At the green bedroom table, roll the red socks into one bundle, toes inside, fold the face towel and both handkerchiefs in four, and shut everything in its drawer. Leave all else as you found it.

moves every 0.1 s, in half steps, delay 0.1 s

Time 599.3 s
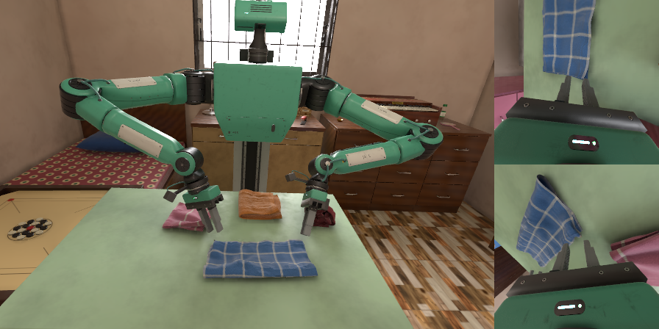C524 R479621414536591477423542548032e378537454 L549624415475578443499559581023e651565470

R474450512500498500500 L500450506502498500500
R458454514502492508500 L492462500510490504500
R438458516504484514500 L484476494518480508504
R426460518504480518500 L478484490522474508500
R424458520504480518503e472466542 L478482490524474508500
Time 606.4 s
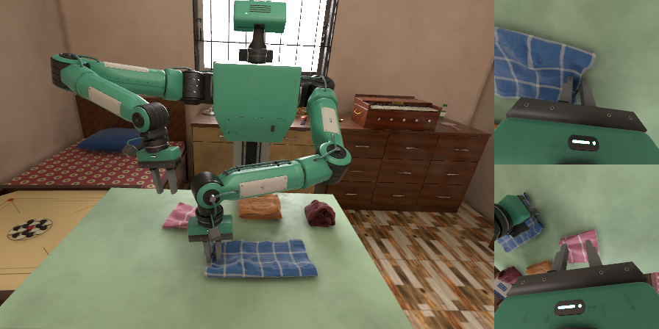C524 R445598423515598491405517525035e362523477 L483634394508600500401508493012e563574433

L510502502500500494494
L510502502500500496494
L506502504500500496495
hold
hold
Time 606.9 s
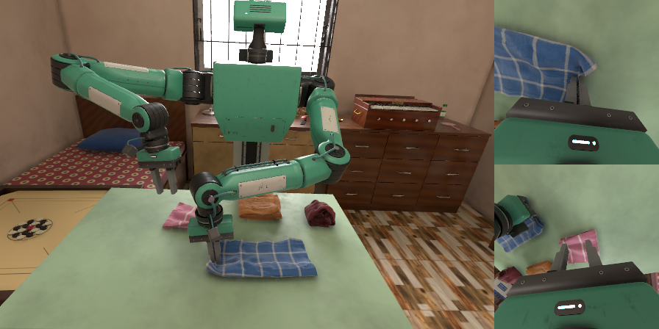C524 R445599423515598491405517525035e362523477 L484634394512599500401512493002e562573433

hold
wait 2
L506482502500500506500e514490496
L508462502500500512500
L512450502500500516500
L514450504500500516500
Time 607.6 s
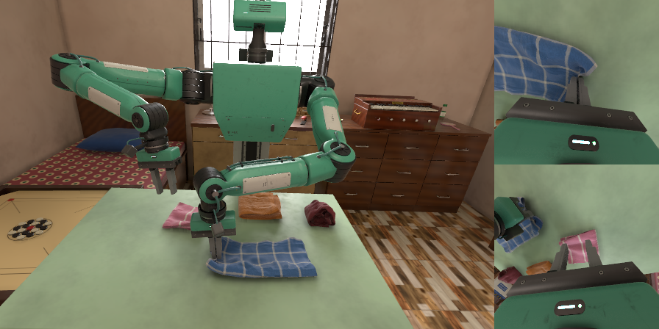C524 R445599423515598491405517525035e362523477 L485628394505600500400505493002e568572432

L518452504498500516500
L520456504498500514500
L514472504500500510500
L506490502
hold
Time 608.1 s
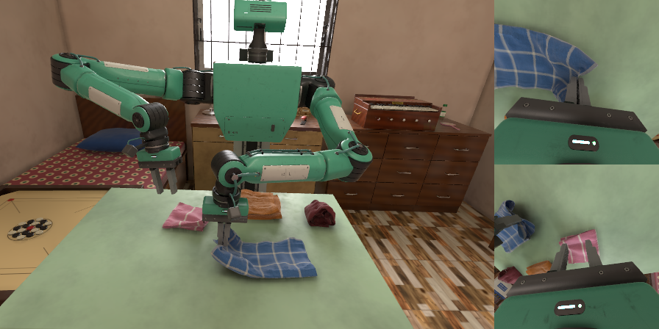C524 R445598423515598491405517525035e362523477 L489620395495600500400495493002e577571432

hold
L502498502
L504496502
L512484502498500504500
L524470504498500512500
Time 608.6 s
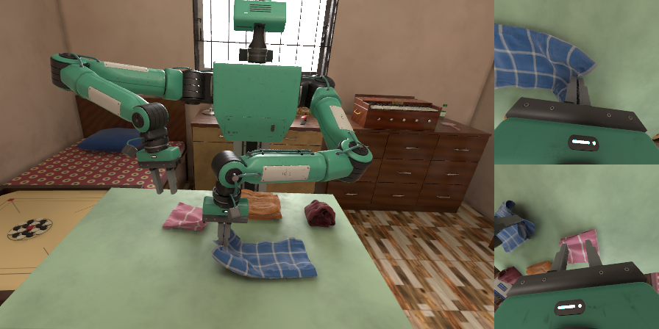C524 R445599423515598491405517525035e362523477 L490618395493600499400493493002e578571432

L534464504500500516500
L540466504500500516500
L540470506500500514500
L542474506498500514500e560500512
L546478506498500516500
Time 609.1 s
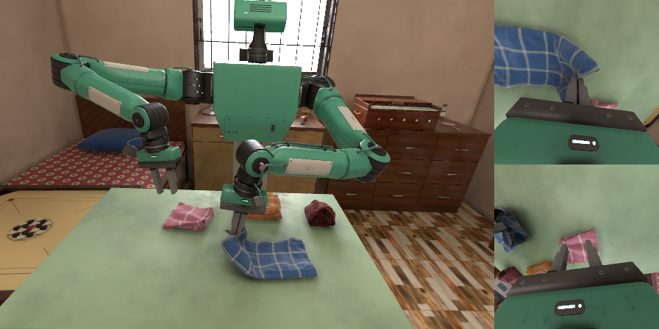C524 R445598423515598491405517525035e362523477 L499611395481598498402481493002e593572434

L550480504500500516500
L552486506500500516500
L552490506500500514500
L552496506500500514500
L552498506498500516500
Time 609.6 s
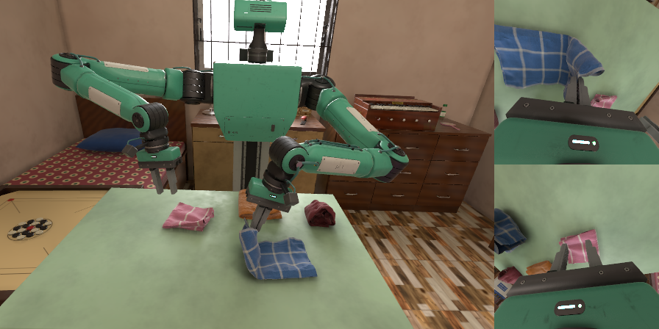C524 R445598423515598491405517525035e361523477 L513608396466594498406466493002e610574441

L552502506498500516500
L554508506498500516500
L552512506500500516500
L550516506500500514500
L548520506500500514500
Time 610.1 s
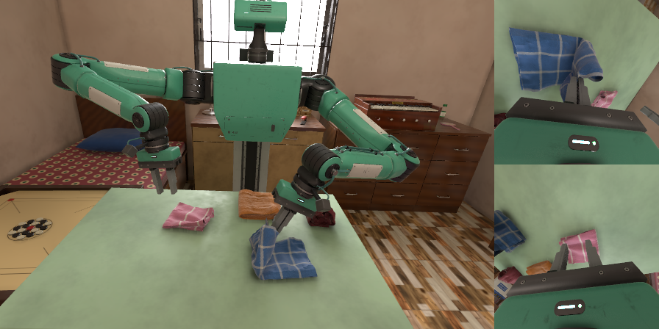C524 R445598423515598491405517525035e361523477 L526611398454589497412454493002e625579452

L546524506498500516500e546512542
L544528504498500516500
L544530504498500514500
L540534504500500514500
L534534504500500516500
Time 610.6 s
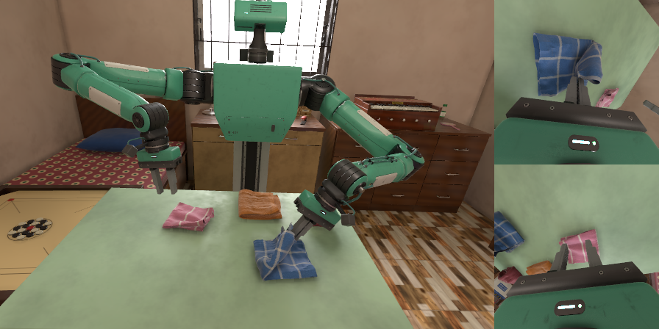C524 R445598423515598491405517525035e361523477 L537619398442581496419442494002e636583463

L522524502
L510510502498498504500
hold
hold
hold
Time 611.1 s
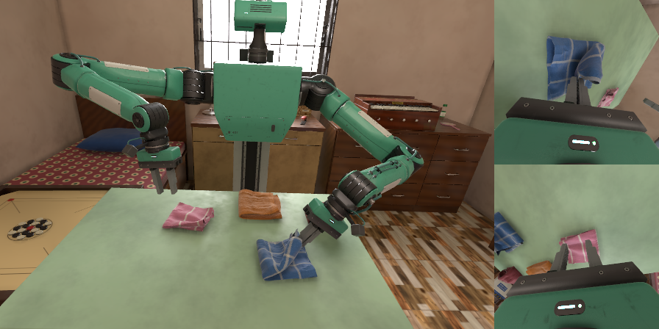C524 R445598423515598491405517525035e362523477 L539622398439579495421439494002e638585467

hold
hold
L498496504
hold
L498498502
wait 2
L504500502500502502500
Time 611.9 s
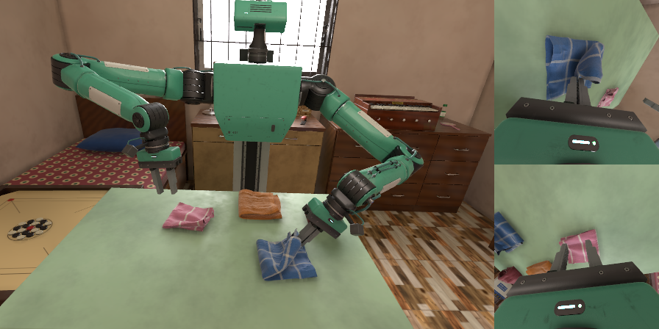C524 R445598423515598491405517525035e362523477 L538622399439579495421439494002e638585467

L512514502500502506500
L520532504500500512500
L522542504498498516500
L518540504498498514500
L510524502498500508500
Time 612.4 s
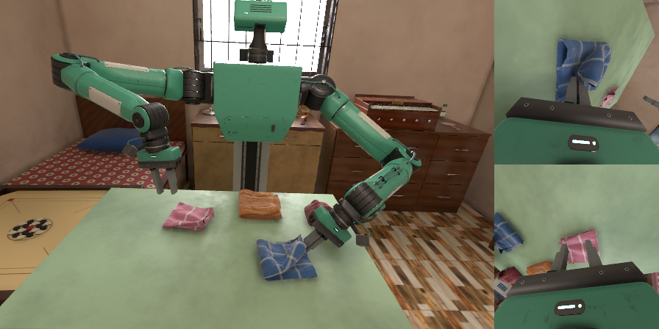C524 R445598423515598491405517525035e362523477 L543630399431573494428431494002e640589473

hold
hold
L500498502
hold
L504498502
L506500502
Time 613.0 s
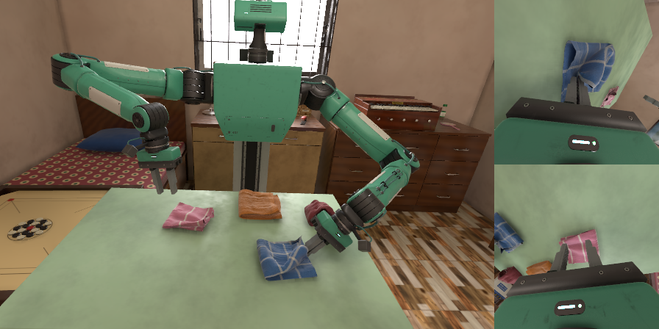C524 R445598423515598491405517525035e362523477 L543630399431572494428431495002e640590474

L506500502
L506498502500500500510
L502494502500500500509
L496492502500500500510
L492490502
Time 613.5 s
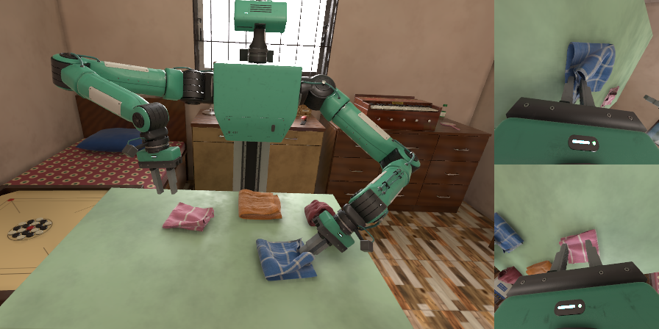C524 R445598423515598491405517525035e362523477 L544630399431572494428431495012e640589474

L494492502
L506492502
L518492504
L526492504
L526492504
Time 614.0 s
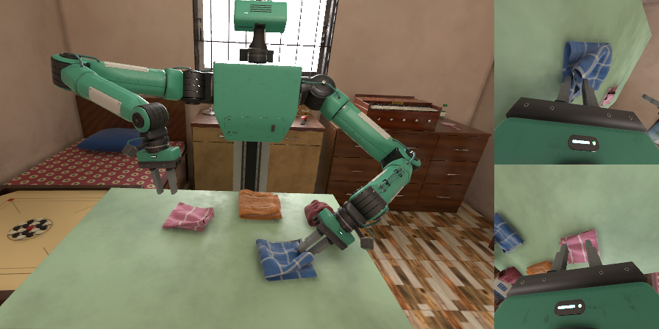C524 R445598423515598491405517525035e362523477 L546628399431572495428431495022e642588475

L526492502
L524488502
L522474504
L518458506500500500503
L516448506
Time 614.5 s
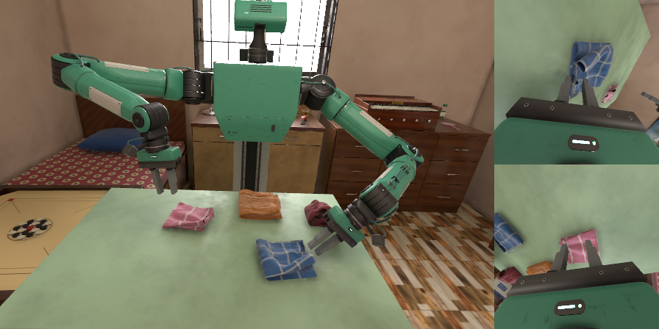C524 R445598423515598491405517525035e362523477 L552623400431572494428431495025e646585477

L516448510
L522450528496502490500
L524454546490504480505
L528454554486504474500
L528456558486506474500e534450520
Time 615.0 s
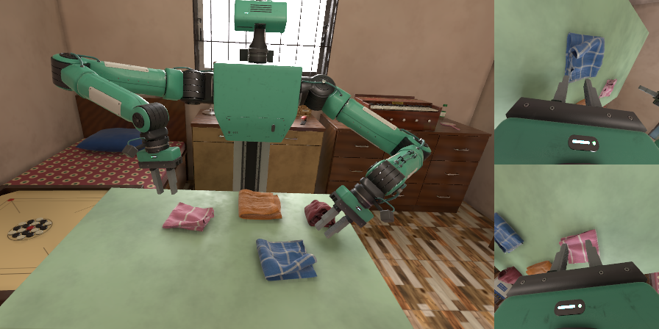C524 R445598423515598491405517525035e362523477 L557612406438578492422438499030e653576481

L530454556486506474500
L530454554486506474505
L528454556486506474500
L526456552488504474500
L518472534492502484500
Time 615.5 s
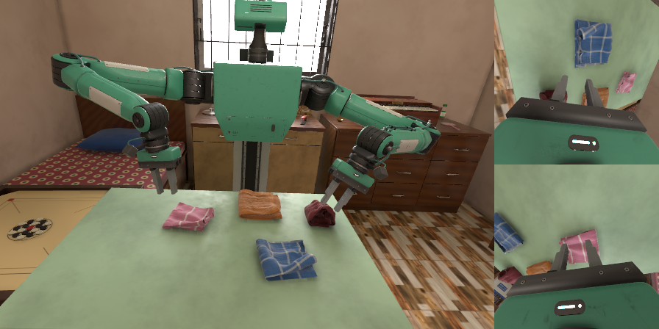C524 R445598423515598491405517525035e362523477 L564600420458589483409459510035e660565487

hold
hold
hold
R534504488500494500500
R570508474502490502503
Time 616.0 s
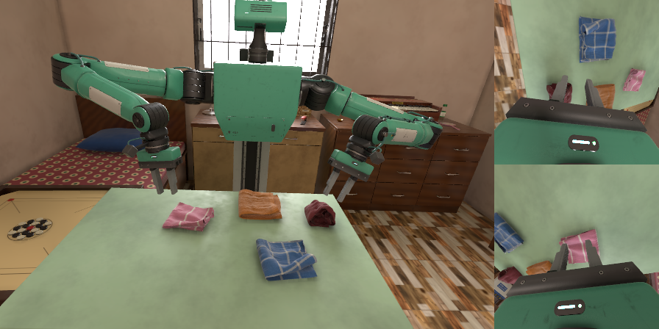C524 R447599422515598491404517523035e363522474 L566598423462591481408463511035e661564487

R590510464502488504500
R590510464502488504500
R586510466502488502500e580492418
R586510468502488502504
R586510468500488502500
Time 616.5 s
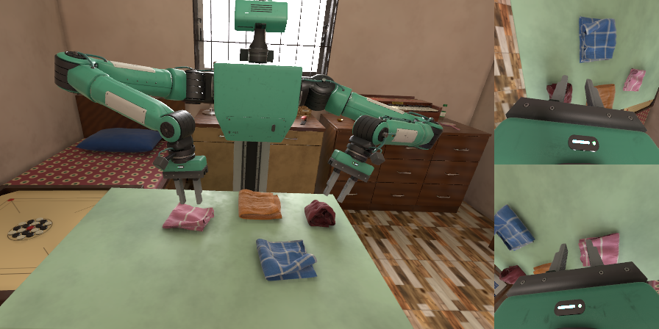C524 R470602412512599496402513513042e383520452 L566598423462591482408463511035e661564487

R586510466500488504500
R582512468502488504500
R580512470502488502503
R574516474500490502500e580508456
R568518476500492502500
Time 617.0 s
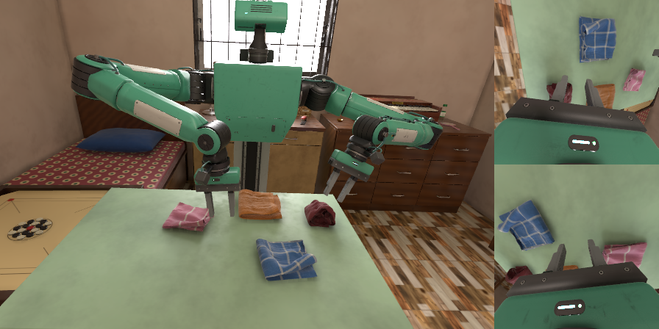C524 R491606403509600499400509503045e405522437 L566598423462590481408463511035e661564487

R564520480500494500500
R562524484500494500500
R560522484500494500500
R560522484500494502500
R562522482500494502500
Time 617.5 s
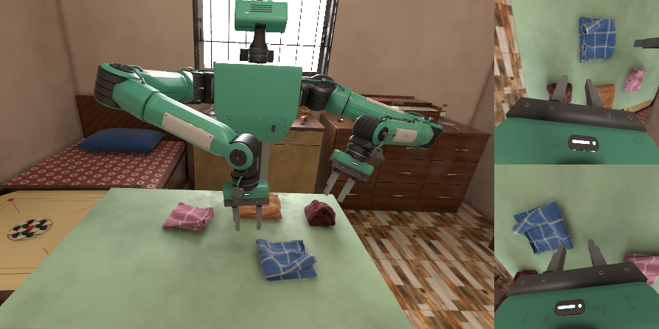C524 R508612398508600500400508497045e422527430 L566598423462590481408463511035e661564487

R556522484500494500500
R536512490500496500500
hold
hold
hold
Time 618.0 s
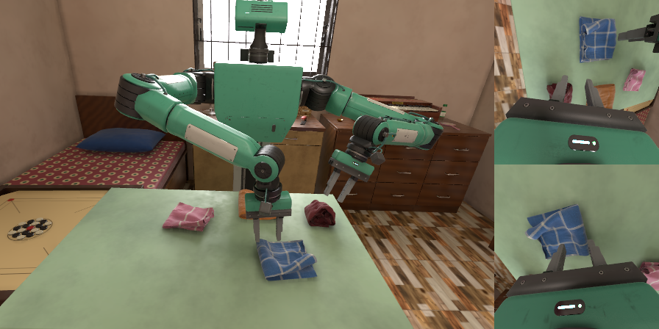C524 R516615395507600501400507494045e431531428 L566598423462590481408463511035e661564487

hold
hold
R496518504498498500503
R492538506498496500500
R488548506500494500500e504524498
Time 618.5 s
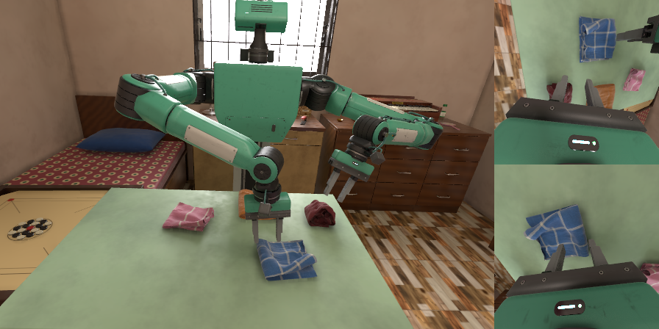C524 R515620396507600500401507493048e431533427 L566598423462590481408463511035e661564487

R490546504
R494542504500498500500
R496540504
R498540502
R498538502500500500496
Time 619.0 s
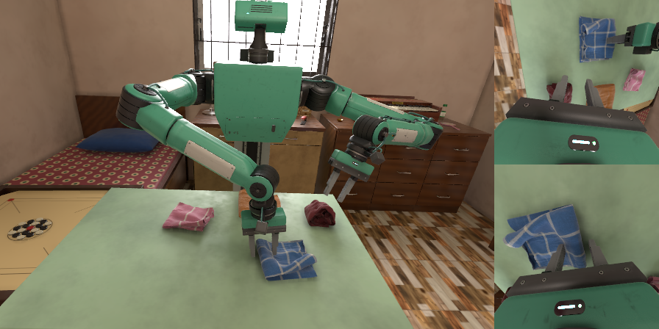C524 R514632396507600501401507491045e432539427 L566598423462590481408463511035e661564487

R500522502
R502508502500500498495
R504502502
R506500502500500496495
R508502502
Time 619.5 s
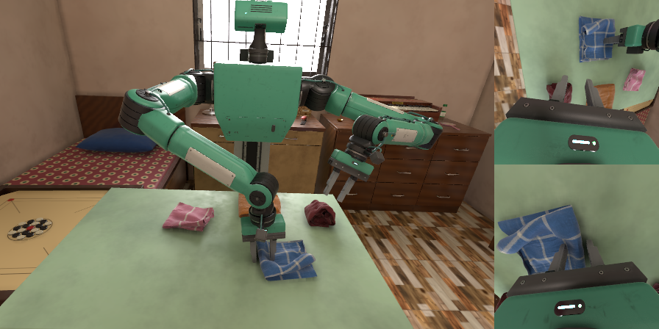C524 R515633396507600501401507491034e432541427 L566598423462590481408463511035e661564487

R508500504500500496495
R508502504500500494500
R506500502500500494495
R508502502500500494500
R508500502500500494494
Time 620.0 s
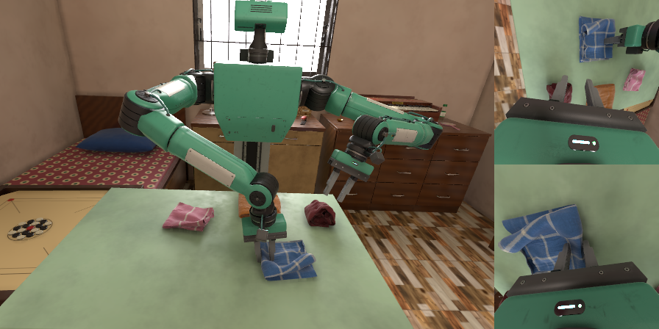C524 R516633396511599501401511491020e432541427 L566598423462590481408463511035e661564487

R508502502500500494500
R506500502500500494496
R506500502500500492500
R506500502500500490495
R506500502500500490500
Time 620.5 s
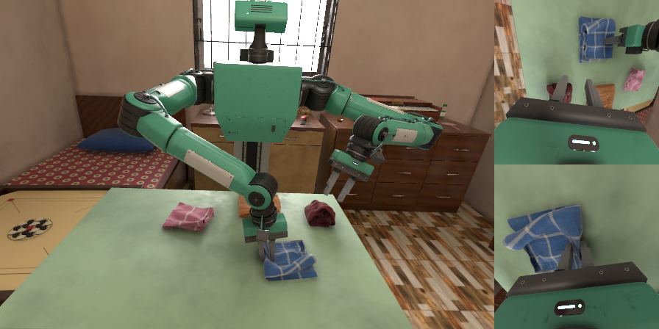C524 R518633396516599501402516491012e431543427 L566598423462590481408463511035e661564487

R504500502500500490494
R504500502500500492494
R502504504
hold
hold
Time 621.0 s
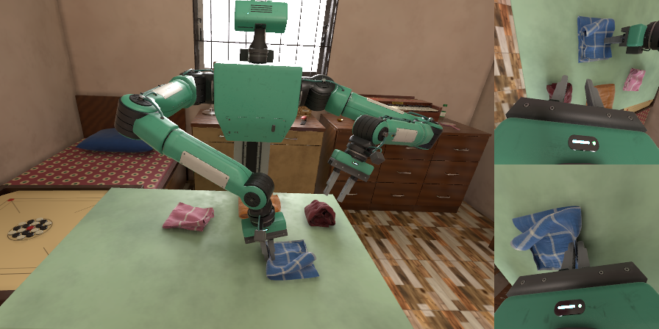C524 R519633396520598501403521491006e429544428 L566598423462590481408463511035e661564487

hold
R498488504
R498474504
R498462502
R496456502
R496450504
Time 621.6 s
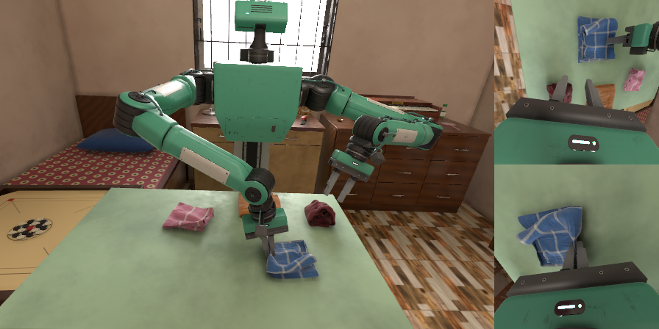C524 R519626396520598502403520491003e427540428 L566598423462590482408463511035e661564487

R498448506
R498446506e494468502
R496446504e494470502
R494446508e490468504
R490448508
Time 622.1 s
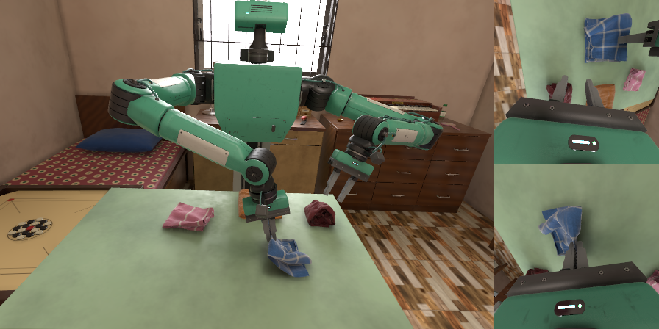C524 R519613398520598501403520491003e425532429 L566598423462590481408463511035e661564487

R484450510500502504500
R480450512500502510500
R474454514500504514500
R472456516500504516500
R468458516500504516500
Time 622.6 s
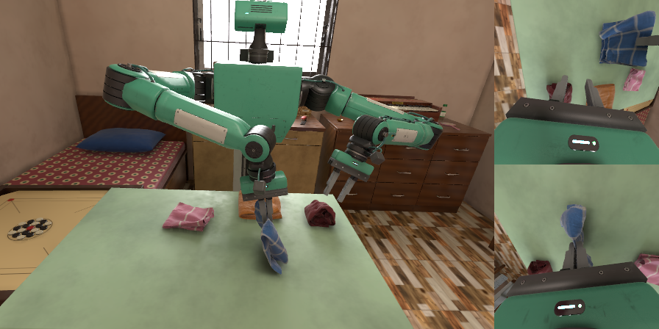C524 R513601400512599501401512493003e423522430 L566598423462590481408463511035e661564487

R466458516498502514500
R464462518498502514500
R460466518500504514500
R456472520
R452478522500502504500e464478516
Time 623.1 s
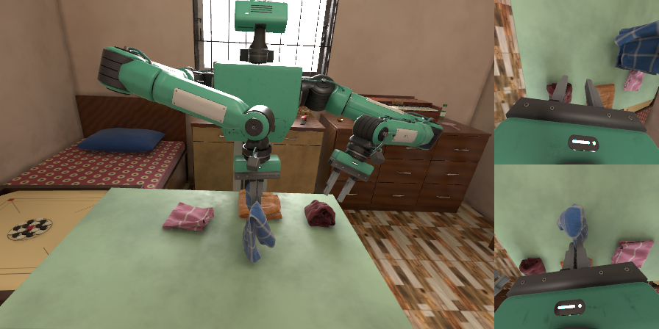C524 R505592404500600500400500496003e419514433 L566598423462590481408463511035e661564487

R448482524
R446484526500502500500
R442488526
R442488524500502500500
R442488524
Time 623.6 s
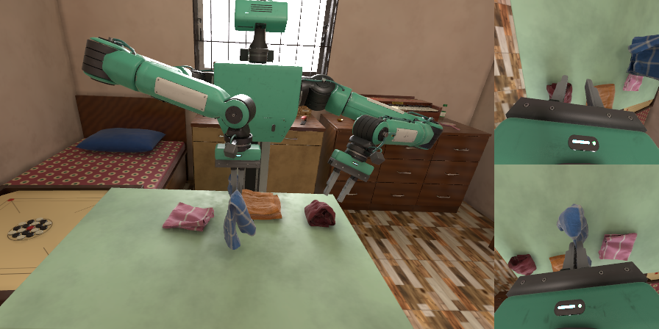C524 R490588411500600499400500498003e405511439 L566598423462590481408463511035e661564487

R442488524
R442488526500502500500e450494532
R442488526e450494534
R444488524e452496534
R446490522502502500500
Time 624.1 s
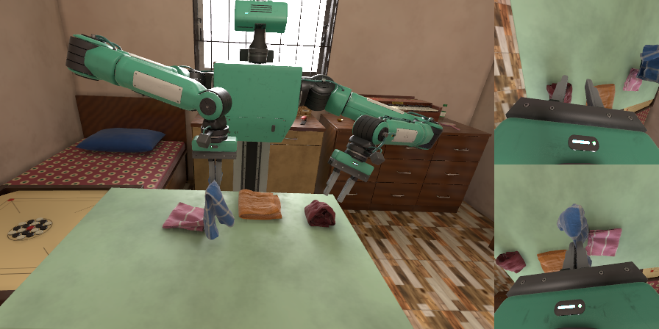C524 R477586416500600499400500499003e391509448 L566598423462590482408463511035e661564487

R464494516
hold
R500498502500500502500
hold
hold
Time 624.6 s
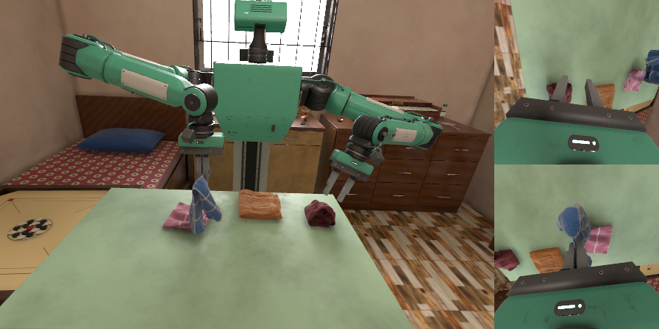C524 R472585418500600500400500500003e388510451 L566598423462590482408463511035e661564487

hold
hold
hold
hold
hold
